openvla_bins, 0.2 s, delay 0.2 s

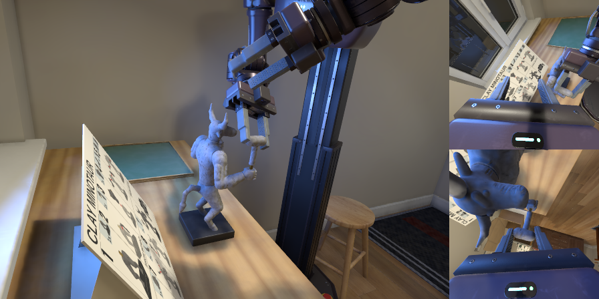R 64 -20 632, 4 90 -43, 79 24 57, 44. L 38 -128 507, -81 44 38, 51 21 84, 60. Base. Camera 474, 8 -93 -36

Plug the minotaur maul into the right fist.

128 128 128 128 128 128 80 128 128 128 128 128 128 140 128 128 128
